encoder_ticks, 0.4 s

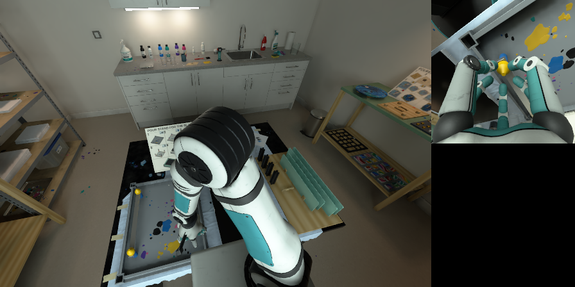R joints -43 25 142 -5 12 40, 292 214 96, 2 -1 -100, 99 13 1, 41, tips 0 -29 146, 27 -9 146, 17 23 146, -17 23 146, -27 -9 146. Torso joints 724. Base. Camera 21 171 914, 70 -16 -70, -23 -97 0
1554,2335,3664,1993,2189,2508,41,0,-29,146,27,-9,146,17,23,146,-17,23,146,-27,-9,146,724,0,0,2048

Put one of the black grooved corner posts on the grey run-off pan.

1671,2301,3645,2011,2245,2556,43,0,-29,147,29,-9,147,17,24,146,-17,24,147,-29,-9,147,724,0,0,2048
